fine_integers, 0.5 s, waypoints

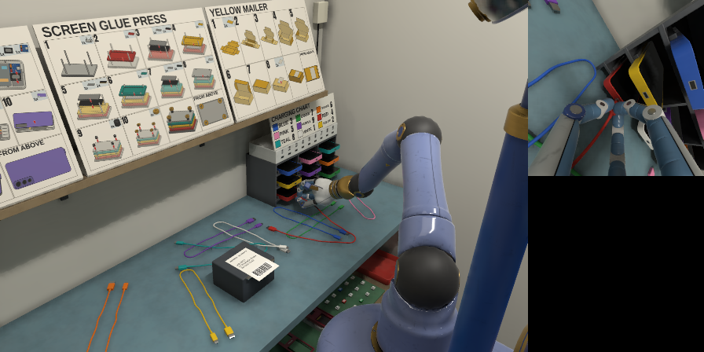R 621 -382 40, 88 0 -47, 21 -89 41, 3, tips 0 -11 146, 3 2 141, -9 9 146. Base. Camera -129 665 759, 59 -67 -45, -75 -66 0
62057,-38162,4023,24327,5890,14569,285,0,-1145,14581,307,240,14140,-925,902,14584,0,0,0

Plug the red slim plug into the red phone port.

62950,-38074,3923,24330,5910,14597,0,0,-74,14011,-246,-74,13777,351,-190,13720,5,13,1
